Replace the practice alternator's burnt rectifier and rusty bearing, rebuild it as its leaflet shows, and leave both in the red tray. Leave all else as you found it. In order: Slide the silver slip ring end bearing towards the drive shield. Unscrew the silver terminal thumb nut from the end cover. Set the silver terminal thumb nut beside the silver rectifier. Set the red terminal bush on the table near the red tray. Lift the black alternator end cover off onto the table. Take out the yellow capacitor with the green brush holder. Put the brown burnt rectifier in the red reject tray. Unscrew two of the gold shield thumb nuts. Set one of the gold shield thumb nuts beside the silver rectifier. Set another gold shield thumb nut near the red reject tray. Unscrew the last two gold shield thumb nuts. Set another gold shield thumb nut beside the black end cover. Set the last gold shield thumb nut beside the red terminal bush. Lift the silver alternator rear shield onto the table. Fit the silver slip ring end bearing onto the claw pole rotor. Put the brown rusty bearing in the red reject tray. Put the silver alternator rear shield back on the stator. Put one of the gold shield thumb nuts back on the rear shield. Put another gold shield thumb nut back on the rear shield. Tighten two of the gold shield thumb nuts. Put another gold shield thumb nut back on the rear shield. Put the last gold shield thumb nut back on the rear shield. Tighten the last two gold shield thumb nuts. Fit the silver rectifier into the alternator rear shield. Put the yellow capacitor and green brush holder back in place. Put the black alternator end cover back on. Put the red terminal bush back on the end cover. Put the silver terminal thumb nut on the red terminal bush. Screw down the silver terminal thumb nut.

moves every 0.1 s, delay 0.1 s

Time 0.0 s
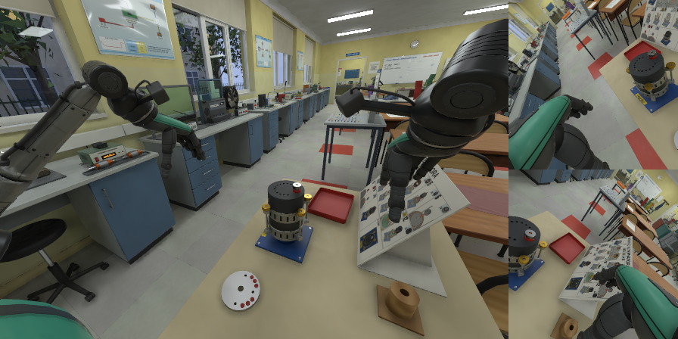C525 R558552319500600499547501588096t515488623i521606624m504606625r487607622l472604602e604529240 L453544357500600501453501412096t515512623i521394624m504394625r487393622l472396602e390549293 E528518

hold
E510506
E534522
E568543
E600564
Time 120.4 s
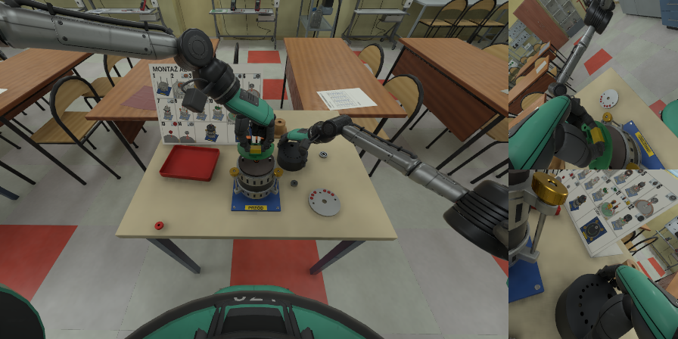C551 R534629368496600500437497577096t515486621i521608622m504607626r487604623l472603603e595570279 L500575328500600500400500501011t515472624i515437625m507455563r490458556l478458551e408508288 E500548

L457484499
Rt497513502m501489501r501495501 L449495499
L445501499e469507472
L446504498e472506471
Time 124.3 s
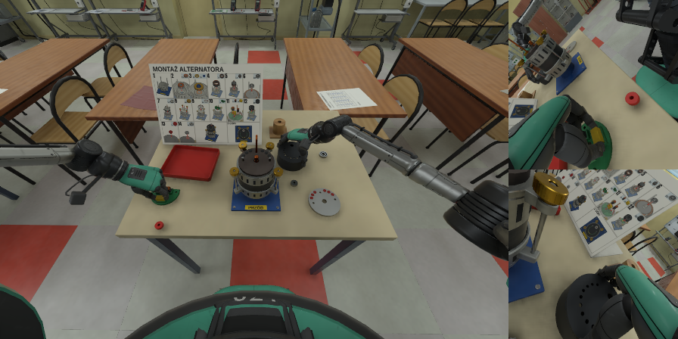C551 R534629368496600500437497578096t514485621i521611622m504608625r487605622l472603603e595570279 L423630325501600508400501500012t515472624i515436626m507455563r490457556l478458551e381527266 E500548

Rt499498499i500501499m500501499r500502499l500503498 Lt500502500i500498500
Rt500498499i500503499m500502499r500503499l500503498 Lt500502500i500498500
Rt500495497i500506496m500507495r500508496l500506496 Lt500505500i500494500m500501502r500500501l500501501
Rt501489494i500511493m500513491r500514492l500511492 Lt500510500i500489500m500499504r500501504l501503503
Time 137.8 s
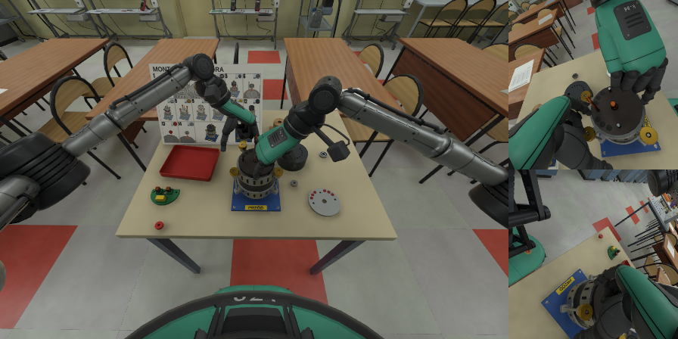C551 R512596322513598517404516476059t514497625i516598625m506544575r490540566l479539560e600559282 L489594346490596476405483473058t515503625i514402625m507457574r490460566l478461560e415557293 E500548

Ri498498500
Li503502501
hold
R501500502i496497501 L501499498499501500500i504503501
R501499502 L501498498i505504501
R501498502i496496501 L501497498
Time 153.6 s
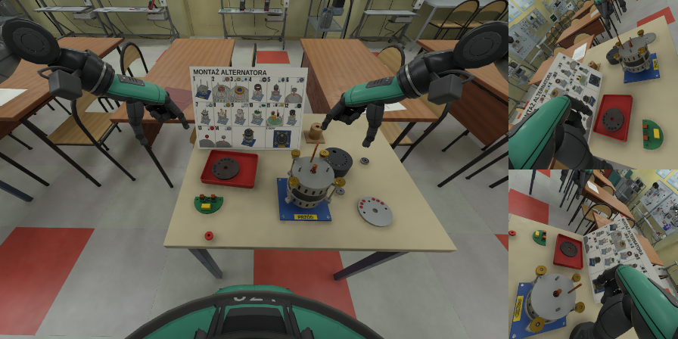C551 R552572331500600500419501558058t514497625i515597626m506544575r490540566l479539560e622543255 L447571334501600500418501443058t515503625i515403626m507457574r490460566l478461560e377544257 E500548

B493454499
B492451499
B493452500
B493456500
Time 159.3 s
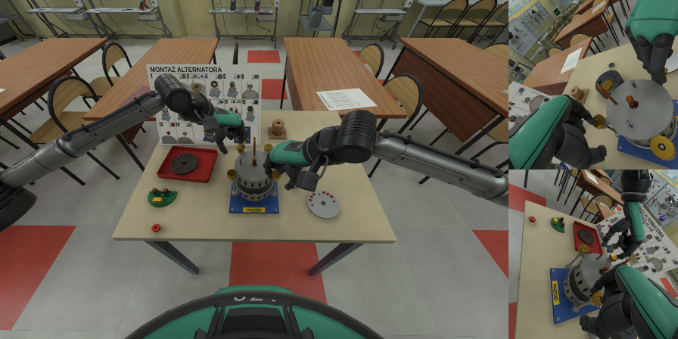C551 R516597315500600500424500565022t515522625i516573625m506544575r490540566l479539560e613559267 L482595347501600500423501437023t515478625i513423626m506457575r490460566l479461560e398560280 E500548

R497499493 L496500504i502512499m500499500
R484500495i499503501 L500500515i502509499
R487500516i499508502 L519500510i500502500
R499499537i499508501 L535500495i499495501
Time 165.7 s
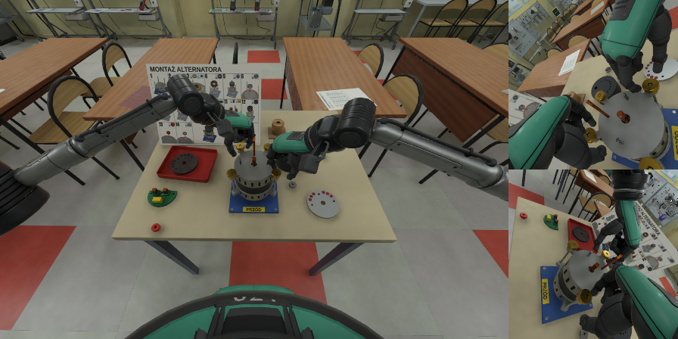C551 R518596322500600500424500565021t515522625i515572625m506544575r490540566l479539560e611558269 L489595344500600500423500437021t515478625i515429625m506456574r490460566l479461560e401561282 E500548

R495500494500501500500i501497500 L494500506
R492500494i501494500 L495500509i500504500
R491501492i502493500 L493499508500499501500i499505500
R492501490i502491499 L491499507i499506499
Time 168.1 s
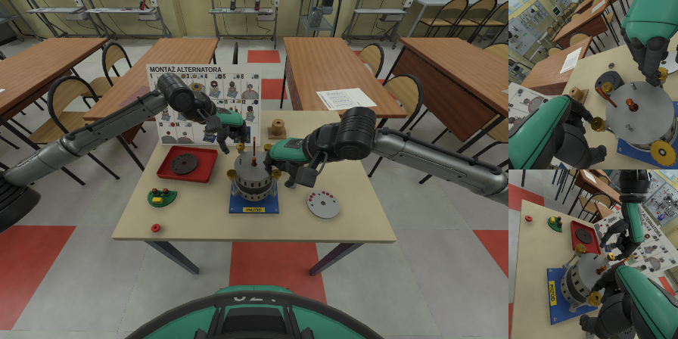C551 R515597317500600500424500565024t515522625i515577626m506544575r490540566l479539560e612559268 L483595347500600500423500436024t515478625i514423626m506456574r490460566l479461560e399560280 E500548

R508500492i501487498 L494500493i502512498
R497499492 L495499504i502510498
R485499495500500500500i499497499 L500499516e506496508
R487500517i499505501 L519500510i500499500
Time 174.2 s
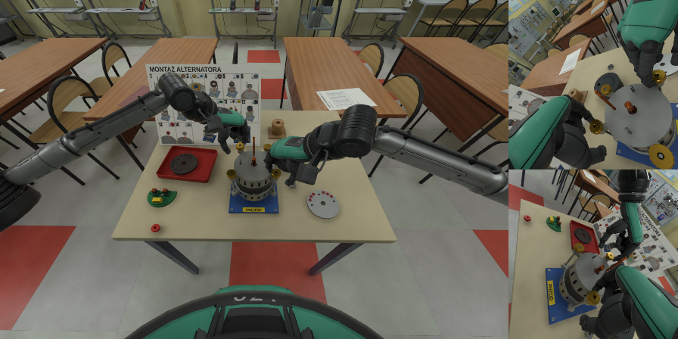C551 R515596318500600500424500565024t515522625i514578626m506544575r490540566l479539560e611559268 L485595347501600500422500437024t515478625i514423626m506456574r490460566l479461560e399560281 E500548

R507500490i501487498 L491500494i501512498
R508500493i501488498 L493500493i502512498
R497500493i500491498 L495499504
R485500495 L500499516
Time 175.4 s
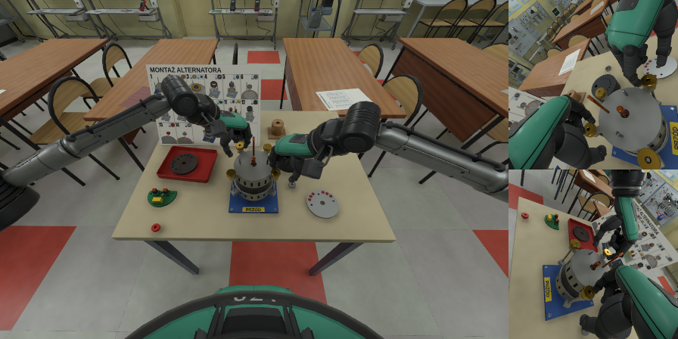C551 R518596321500600500424500566023t515522625i514577626m506544575r490540566l479539560e612559268 L487595344500600500422500437023t515478625i515424626m506456574r490460566l479461560e399560282 E500548

R493499491i501491500 L492500507i500507500
R494499489i502490499 L491500504i500509499
R497500487i502488499 L489500502i500510499
R501500487i502486498 L488500499i500512498
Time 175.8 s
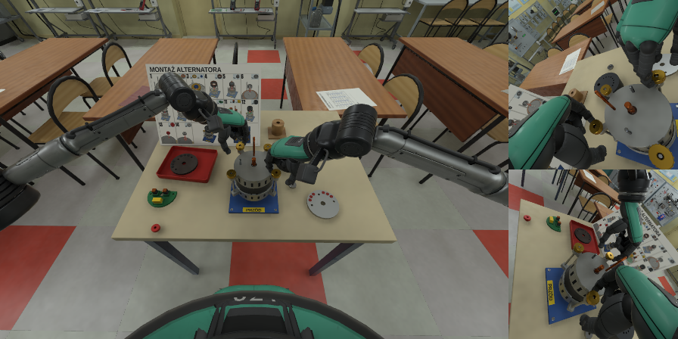C551 R516596318500600500424500566024t515522625i514578626m506544574r490540566l479539560e611560268 L485595347501600500422500437024t515478625i515422626m506456574r490460566l479461560e399559281 E500548

R506500490i502486498 L490500494i501513498
R508500493i501486497 L493500493i502512498
R497500493e500498502 L496500504i502510499
R485500495 L501500516i501505499
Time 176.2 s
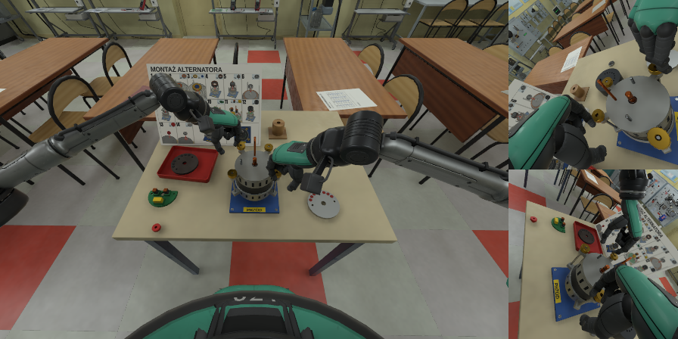C551 R517596314500600500424500565018t515522625i517566625m506544574r490540566l479539560e614559265 L480595346500600500423500436019t515478625i515432625m506456574r490460566l479461560e397559279 E500548

R487500517i499505501 L519500511i500498501
R499500537i499508502 L535500495i499494501
R514499524 L521500483i499493501
R522499500i499504501 L499499477i500496500
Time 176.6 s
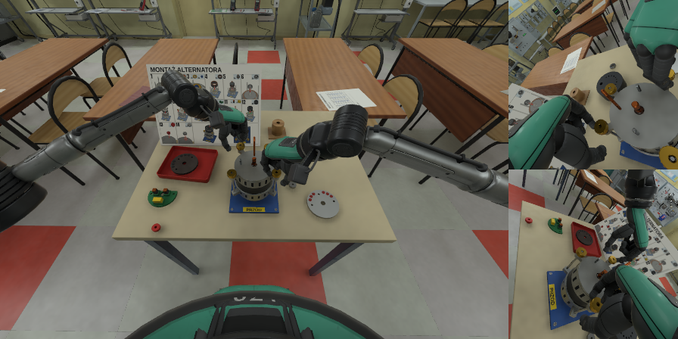C551 R513597320500600500424500565018t515522625i516567625m506544575r490540566l479539560e609560271 L487595349501600500423500437019t515478625i515432625m506456574r490460566l479461560e402560283 E500548

R512498490 L491498486
R498499492 L494499500
R492500494 L495500508i500505500
R491500493i502493499 L493500509i499506500
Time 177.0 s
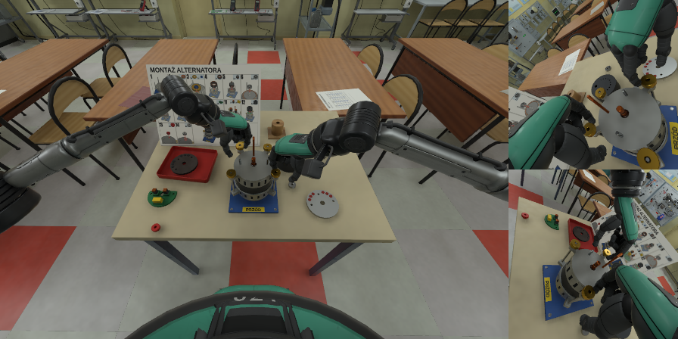C551 R518596321500600501425500566023t515522625i514577626m506544575r490540566l479539560e612558268 L487595344500600500422500437023t515478625i516424626m506456574r490460566l479461560e399560282 E500548

R493500491i502492499 L491500507i499507499
R495500488i502490499 L490500504i499508499
R497500487i502489498 L489500501i500510499
R501500487i502487498 L488500499i500511499
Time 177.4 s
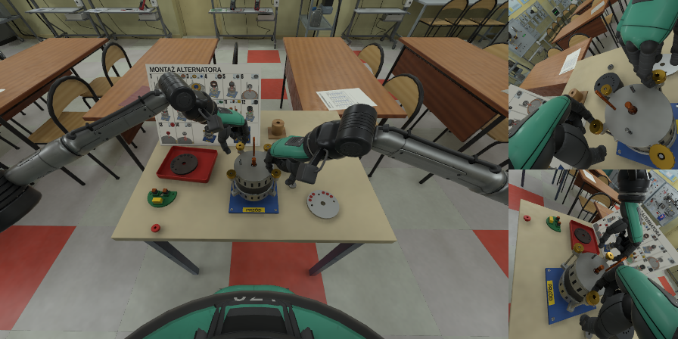C551 R516596318500600500424500565024t515522625i514578626m506544575r490540566l479539560e611559268 L485595347501600500422500437024t515478625i514423626m506456574r490460566l479461560e399560281 E500548

R506500490i501487498 L491500494i501511498e491495495
R508500493i500488498 L495499493i501509498
R497500492 L496499506i501503499
R484500494i499500500 L499500518
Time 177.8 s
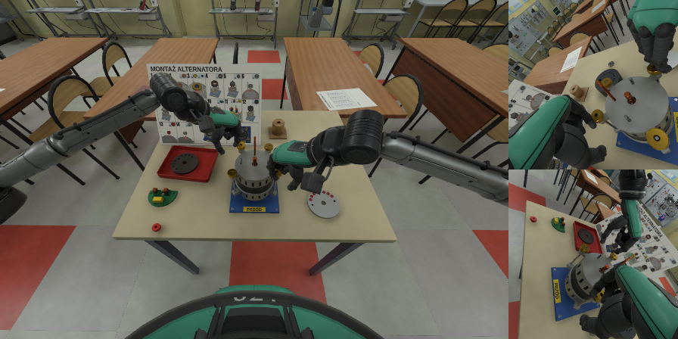C551 R517596314500600500424500565018t515522625i516566624m506544575r490540566l479539560e614558266 L481595346500600500423500437018t515478625i515434624m506456574r490460566l479461560e396558279 E500548

R487500514i499506501 L518501510i500495501
R498500532i499507502 L534500495
R503499525 L522499482i499495501
L499499478
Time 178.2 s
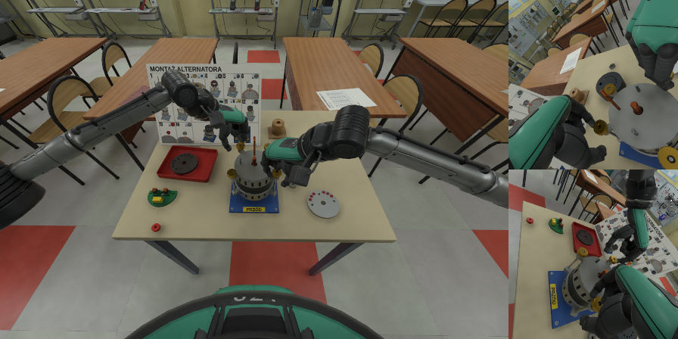C551 R513596319500600500424500565019t515522625i515569625m506544575r490540566l479539560e610560270 L488595349500600499423500437020t515478625i515431625m506456574r490460566l479461560e402559283 E500548

R500499499 L490499488i500499500
L493499501
L495500507i500506499
L494500509i500508499
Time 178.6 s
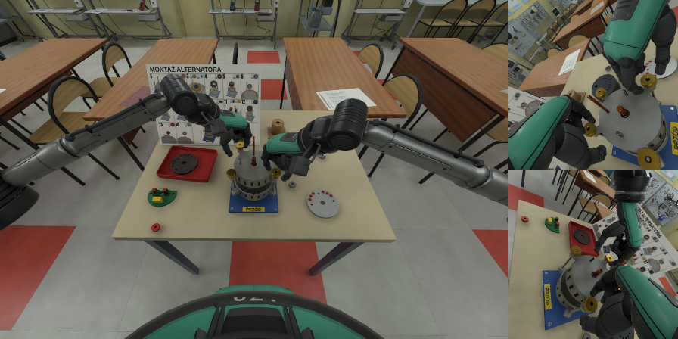C551 R513596321500600500424500565020t515522625i515571626m506544575r490540566l479539560e609561272 L487595344500600500422500437023t515478625i515423626m506456574r490460566l479461560e399559282 E500548

L492500509i499508499
L490500507i499509499
L487500504i499510499
L487500500i500512499
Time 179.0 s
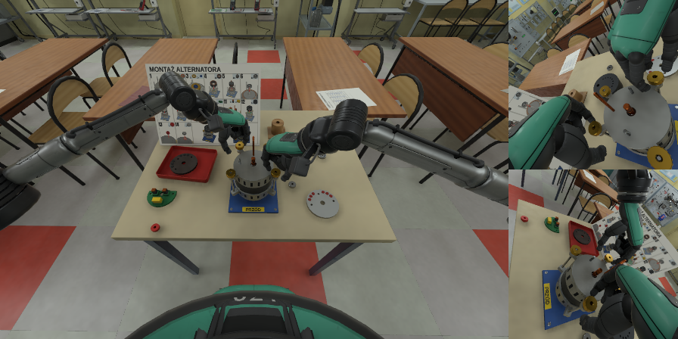C551 R513596321500600500424500565020t515522625i515571626m506544575r490540566l479539560e608560271 L485594347500600500422500437024t515478625i515423626m506456574r490460566l479461560e399559282 E500548

L489500495i501513498
L493500493i502512498
L495500503
L498500515
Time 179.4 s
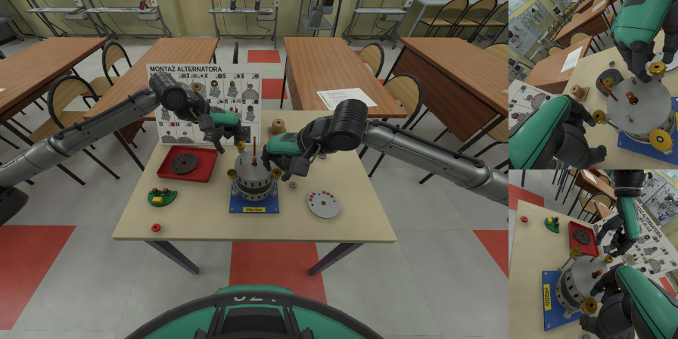C551 R514596321500600500424500565020t515522625i515571626m506544575r490540566l479539560e609560271 L481595346500600500423500436019t515478625i515432625m506456574r490460566l479461560e397558279 E500548

L515500510i500497501
L531500497i499494501
L524499494i499493501
L510499495
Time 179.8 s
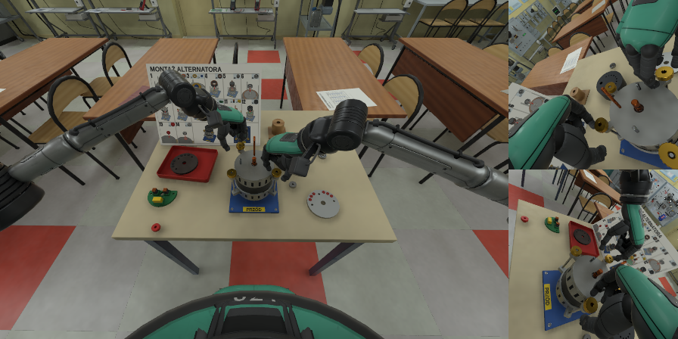C551 R513596321500600500424500565020t515522625i515571626m506544575r490540566l479539560e609560271 L486595349500600500423500436019t515478625i515432625m506456574r490460566l479461560e401559283 E500548

hold
hold
hold
hold
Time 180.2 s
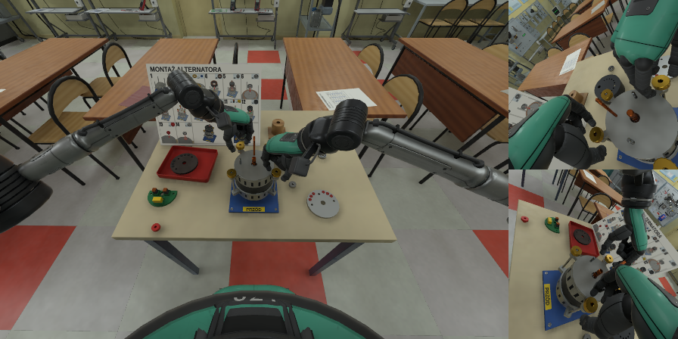C551 R513596321500600500424500565020t515522625i515571626m506544575r490540566l479539560e609561271 L488595348500600500423500437020t515478625i515429625m506456574r490460566l479461560e403560284 E500548

Rt500507500i500494500 Lt500493499i500504500
hold
Rt500507500i500494500 Lt500494500i500504500
Rt499506500i500493500 Lt500497500i500505500
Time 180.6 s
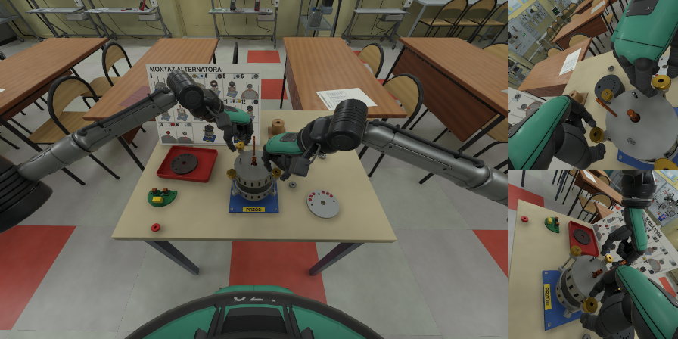C551 R513596321500600500424500565014t516527625i515567626m506544575r490540566l479539560e609560271 L488595348500600500423500437015t515473624i515431625m506456574r490460566l479461560e402560284 E500548

Rt500501499i500497499 Lt500497500
Rt500506498i500493498m500500499r500500499l500500499 Lt500496500i500505500
Rt501510496i502489496m501500497r500500497l500500497 Lt500501500i500502500
Rt501514496i502487496 Lt500494498i501508498m500500499r500500499l500500499
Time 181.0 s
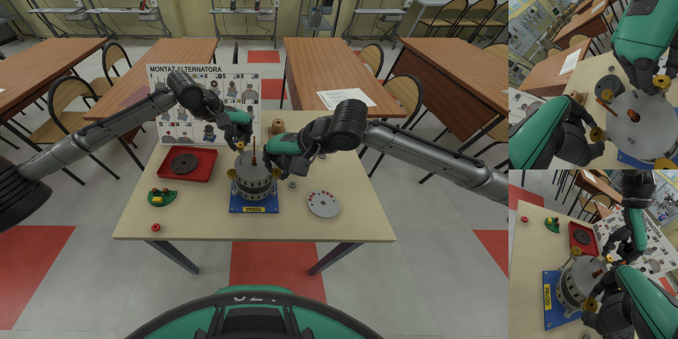C551 R513596321500600500424500565011t515529625i515565626m506544575r490540566l479539560e609560271 L488595348500600500423500437010t515471624i515434626m506456574r490460566l479461560e402560284 E500548

Ri502487496m500500497r500500497 Lt501488496i502514496m500500497r500500497l500500497
Ri502487496m500500497r500500497l501501498 Lt502483495i503517494l501500497
Ri502486496m500500497l501501498 Lt501485495m500500497r500500497
Rt501514496m500500497r500500497l501501498 Lt501484495i503517494m500500497r500500497l501499498
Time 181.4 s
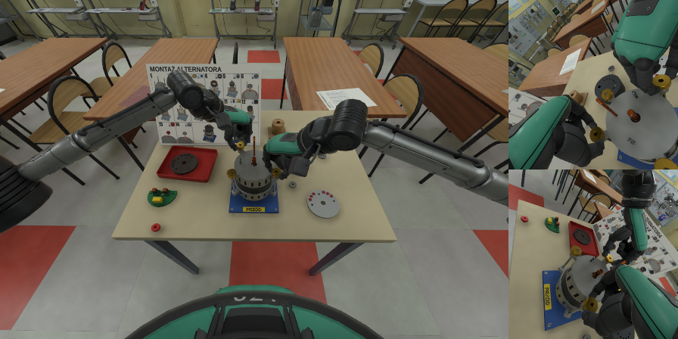C551 R513596321500600500424500565009t515530624i516564625m506544571r490540562l479540556e609561271 L488595348500600500423500437009t516469624i515436625m506456572r490460563l479461557e402560284 E500548

R501499500500497500500m500500497r500500497l500500498 L501499500500497500500m500500497l501500498
R501499500500492500500m500500497l500500498 L501499500500493500500m500500497r500500497l500500498e499496501
R500498500500489500500i502485495m500500497r500501497l500500498 L501498499500489500500i502516495m500500497r500500497l500500498
R500498500500487500500t502515496i502484495m500500497l500501498 L500497500500487500500
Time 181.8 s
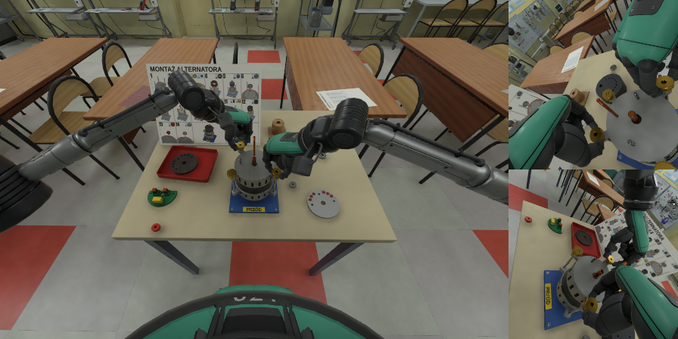C551 R514596321500600500421500561009t515530624i516564626m507544567r490540559l479540554e609560271 L489595349500600500426500433008t515469624i516436625m506456569r490460561l479461555e402559284 E500548

R500497499500487500500m500500497 L500497500500487500500t503484495m500500497r500499497l500499498
R500497499500488500500m500501498r499501499l500501499 L500496500501488501500
R500497500500491500500l500501499 L500495500501491501500t504484495m500500497l500499498
Re501496501 L500496500500495500500
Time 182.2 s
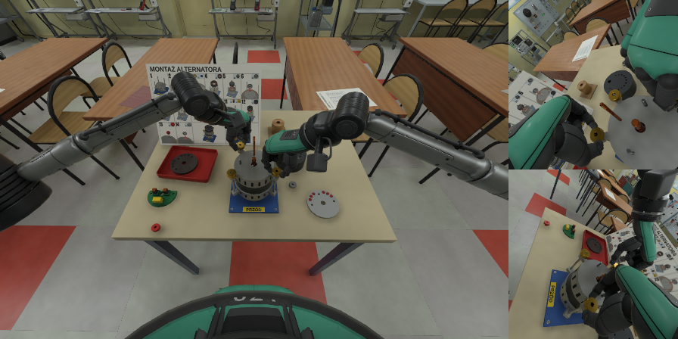C551 R513595321500600500411500545009t515530624i515564625m507544563r490541557l478541552e609559272 L488594348500600500440500420008t514469624i516436625m506456565r490459557l479460552e403559284 E500548

R500499499500499500500r500502499 Lm500499498r499499499l500499499
Rt501516495
hold
Rt502517495i503483495 Lr500498499
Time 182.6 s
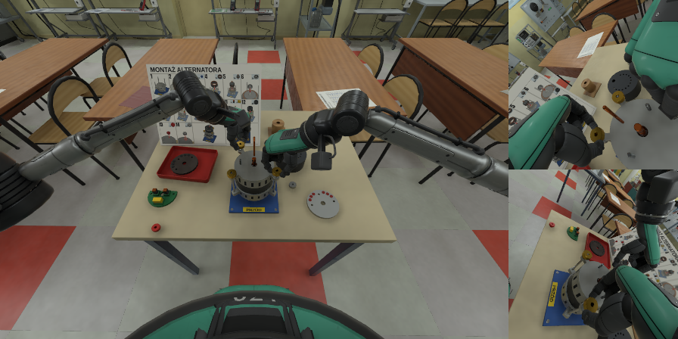C551 R513595321500600500409500541009t515530624i515563625m507545563r490543556l478542551e609558272 L489593349500600500443500418009t515469624i516437625m506455563r490458556l478459551e403559285 E500548

hold
L500500499
R500499499 L501500498
hold
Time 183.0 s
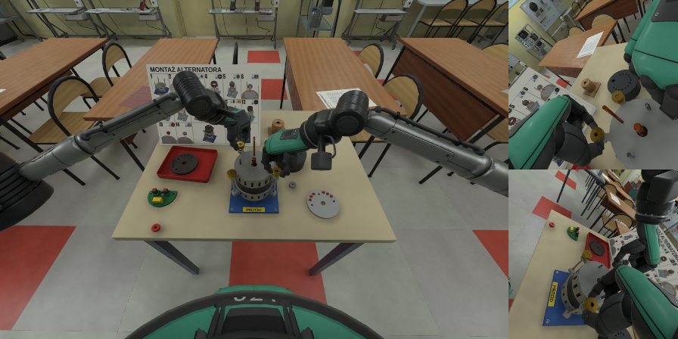C551 R513595321500600500409500541009t515530624i517563626m507545563r490543556l478542551e609558272 L489594349500600500443500418009t515469624i516437625m506455563r490457556l478458551e403559284 E500548

Rt501511497i500489496m500500499 L500500499
R501500500t501505499i499494498
hold
R501498500m500500501r500500501 L500498500t504483495
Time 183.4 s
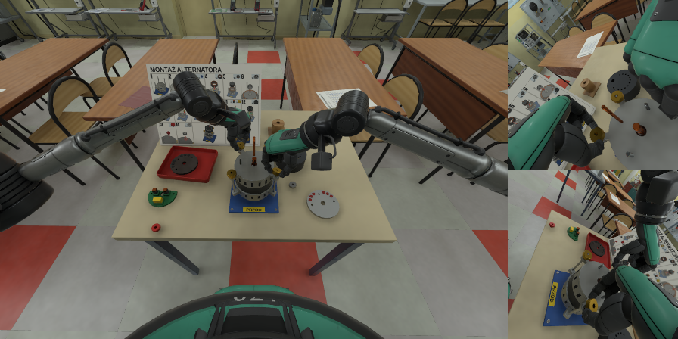C551 R513595321500600500409500541007t516531624i515563625m507545562r490543556l478542551e609558272 L489594348500600500443500418009t515469624i516436625m506455563r490457555l478458551e403559284 E500548

R501496500 L500496500
R500493500t500507498i501492498 L500493499
R500492499t500506498i501493498 L501491499
R500491499t500508498i501492498 L500490500
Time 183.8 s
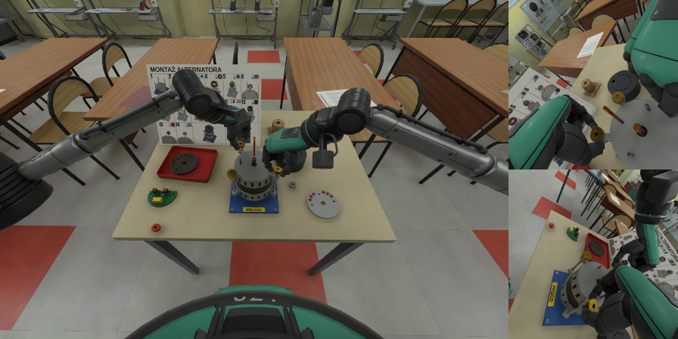C551 R514594321500600500409500541008t517531624i515563625m507545563r490543556l478542551e609558272 L489592348500600500443500418009t516469624i516436625m506455563r490457555l478458551e403559284 E500548

R500491500l500499501 L500491500
R499493500 L500494500
hold
hold
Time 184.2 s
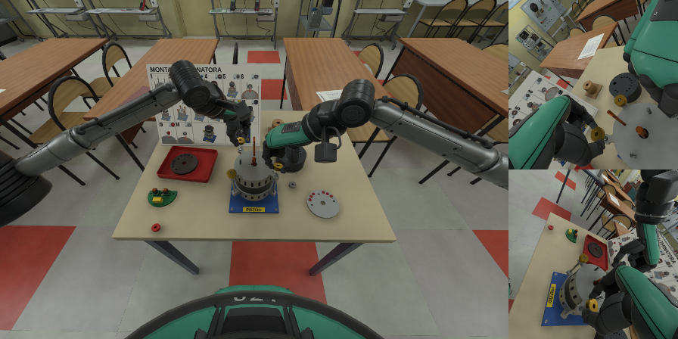C551 R514590321500600500409500541007t516531624i515563626m507545563r490543557l478541552e609557273 L489589348500600500443500418009t517469624i516436625m506455563r490457555l478458551e403558285 E500548

hold
hold
hold
L500499500
Rt499507498 L500498500
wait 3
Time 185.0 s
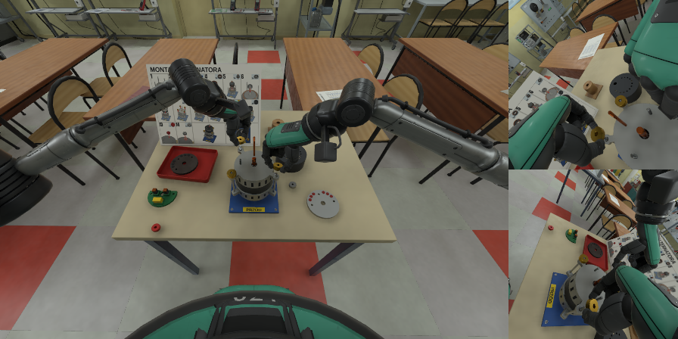C551 R513590321500600500409500541007t515531624i515563626m507545563r490543557l478541552e609557273 L489589348500600500443500418009t517469624i516436625m506455563r490457555l478458551e403558285 E500548

R513499497500503500500 L487500494500502500500
R526500495500506500500 L473500488500503500500
R534507492500509500500 L462502484500504500500
R536517492500511500500 L458508482500505500500
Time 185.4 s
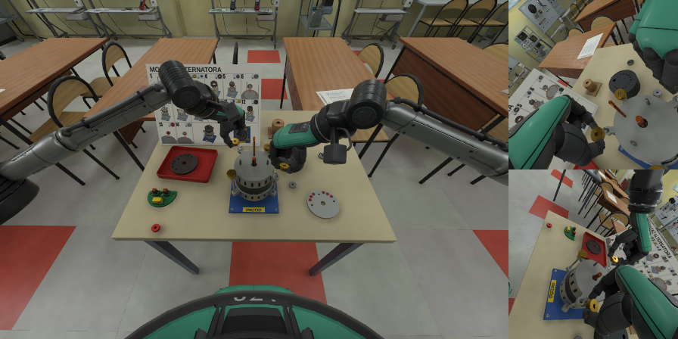C551 R519590320500600500411500545007t515531624i515563626m507545563r490543557l478541552e613555268 L483589346500600500441500419009t517469624i516436625m506455563r490457555l478458551e398557281 E500548

R526531495500512500500 L465523485500506500500
R512543498500512500500 L478539490500507500500
R505549500500511500500t501508498i501490497 L489549497499507500500t501484495
R504550500500511500500t502509498i502489497l501501499 L497552500499506500500
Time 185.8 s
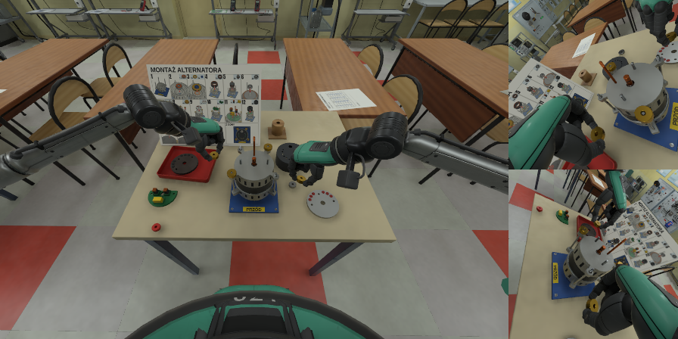C551 R530603318500600500420500560007t515531624i515563626m507545563r490543557l478541552e620554257 L469598340500600501435500424009t517469624i516436625m506455563r490457555l478458551e387557269 E500548

R503546500500509500500t501511497i502487496r500500499 L500550500500505500500e504512497
R502541499500507500500t501513496i502486495 L501546499500504500500
R501535499t501515496i502485495 L500540499
R500530500t502517495i503484494 L500535499
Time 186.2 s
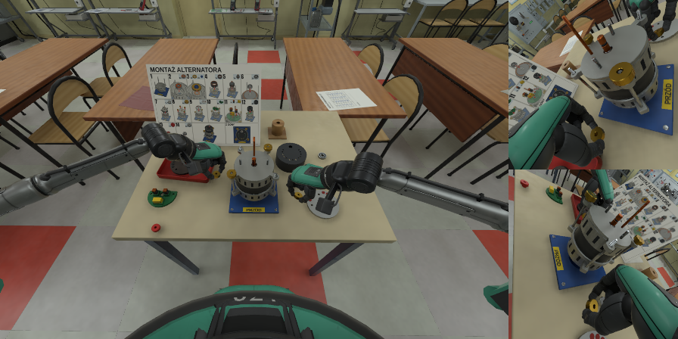C551 R531623318500600499429500570007t515531624i515561625m507545563r490543556l478542551e618561254 L468620340500600500429499430009t516469624i516436625m506455563r490457555l478458551e388563267 E500548

R500521500m500500499 L500524500
R500513500i503484494 L500515500
R500509499t501514496i502486496e499501502 L500510499
R500507500t501509498i501491498 L500508499
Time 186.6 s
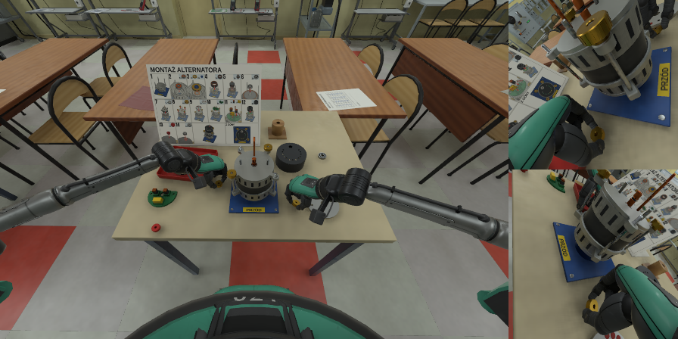C551 R531633318500600499430500571006t515532624i516561625m507545563r490543556l478542551e616564254 L468632340500600499428499430009t516469624i516436625m506455563r490457555l478458551e390567266 E500548

R501504500t501507498i501493498 L500504500
R500502500500501499500m500500501 L500502500
Rt501507498i501493498 L500502500500500500500
R500500500500500500500t500504499i500496499
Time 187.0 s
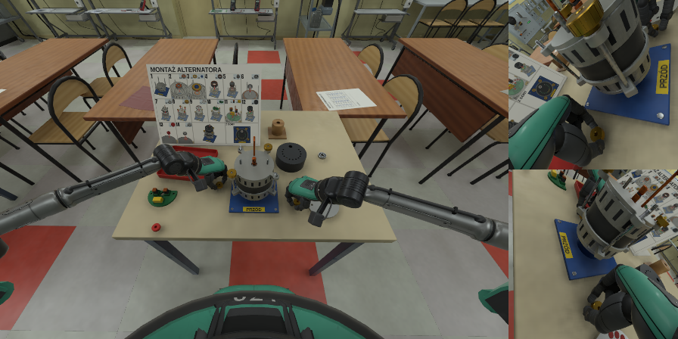C551 R531635318500600500430500571000t516537623i517555624m507545562r490543556l478542551e616565255 L468633340500600500428500430009t516469624i516437625m506455563r490457555l478458551e391568267 E500548

Rt499505499i500495499
Rt499495502i499505502m499499511r500497510l500497509
Rt499498502i499503502
Rt499499502i499501502
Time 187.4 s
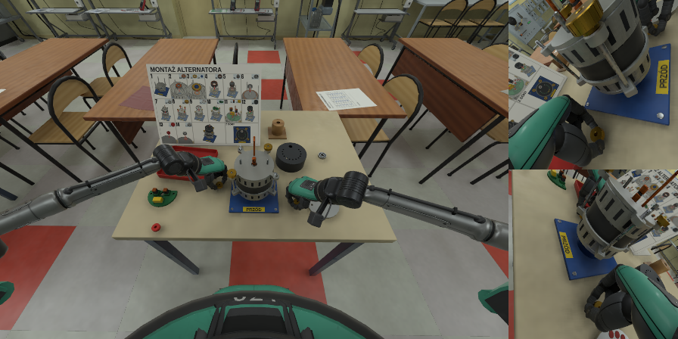C551 R531635318500600500430500571000t516539623i517553624m507544565r490542558l479541552e616565255 L468633340500600500428500430009t516469624i516437625m506455563r490457555l478458551e391568266 E500548

R500499501t500493501i499507501r500500502l500500502
R500494501t499486500i498515500r500500501
R500488501t500481500i499522500
R500483500t500488500i500514500
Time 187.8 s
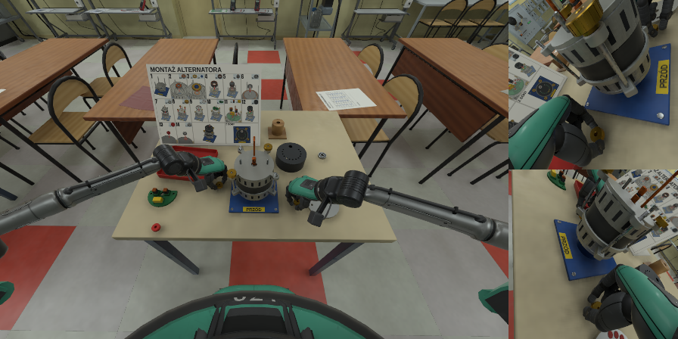C551 R531633318500600500430500571005t515532624i516560625m506544574r490540566l478539559e616564255 L468633340500600500428500430009t516469624i516437625m506455562r490457555l478458551e391568266 E500548

R500480500i500506500
R500477500i500499500
R499476500
R500483501
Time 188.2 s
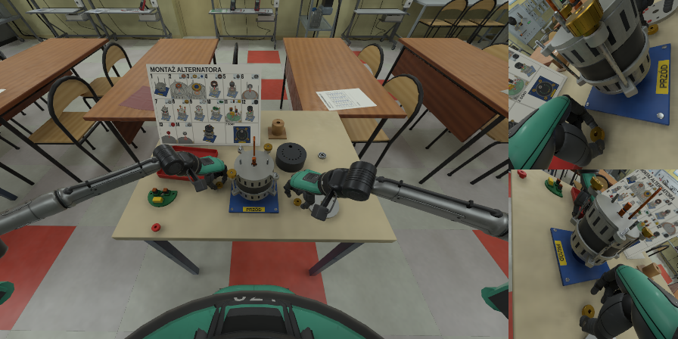C551 R531625318500600500430500571024t515520624i515574625m506544574r490540566l478539559e618561255 L468633340500600500428500430009t516469624i516437625m506455563r490457555l478458551e391568266 E500548

hold
hold
hold
R499486501t500503500i500498500 Lt501492498i501508498
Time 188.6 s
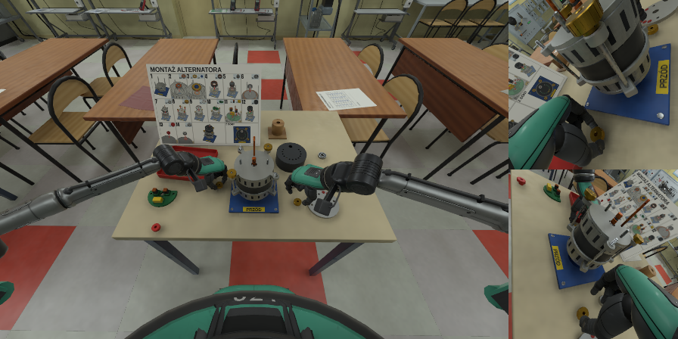C551 R531621318500600500430500571023t515520624i515573625m506544574r490540566l478539559e619559255 L468633340500600500428500430009t516469624i516437625m506455563r490457555l478458551e391568266 E500548

R498470502500499500500t500508499i500493499m500500499r500500498l501500499 Lt500499500i500501500
R498458503500498500500t500503500i500498500m501500500r500501500l501500500 Lt500501500i500499500
R496452505500498500500t500499500m500500501 Lt500501500i500498500
R492450510500498500500m500500501r500500501 Lt500502500i500498500
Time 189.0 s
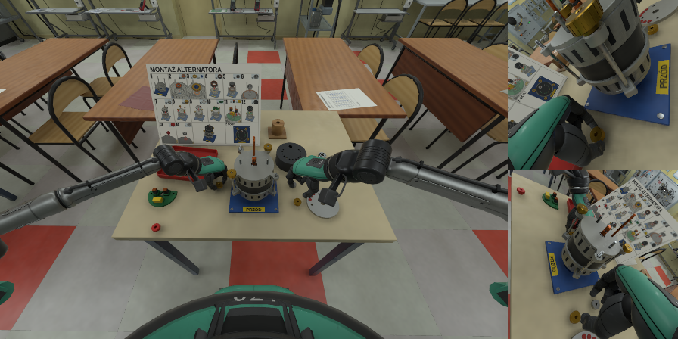C551 R531610318500600500429500570016t515525624i516569625m506544573r490540565l479539559e619556256 L468633340500600500428500430011t516471624i516436625m506455563r490457555l478458551e391568266 E500548

R487454517499497500500 Lt500502500i500497500
R479468528499497500500e480503535 Lt500508500i500491500m500501504r500502504l500501503
R472483537500498500500 L500500500t499509500i499490500m500501506
R468493541500498500500 L500490500t499509500i499490500r500502507l501502506
